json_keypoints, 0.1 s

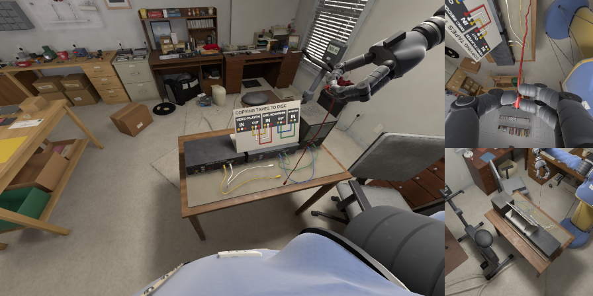R 456 -426 594, 19 69 -70, -98 21 -7, 1, tips 0 -14 160, 15 8 161, -15 12 162. Base. Camera 129 -28 808, 65 -15 -75, -23 -97 -1
{"arm": {"points": [432.9, -509.0, 677.9, 466.5, -428.3, 594.9, 445.6, -423.9, 593.5], "thumb": [0.0, -14.1, 159.9], "index": [15.2, 7.9, 160.6], "middle": [-15.2, 11.6, 161.8]}, "base": [0.0, 0.0, 0.000]}

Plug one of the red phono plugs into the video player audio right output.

{"arm": {"points": [434.8, -516.5, 678.8, 467.7, -436.1, 595.5, 448.2, -431.9, 594.1], "thumb": [0.0, 0.0, 150.9], "index": [15.2, -1.1, 154.6], "middle": [-15.2, -2.4, 154.8]}}
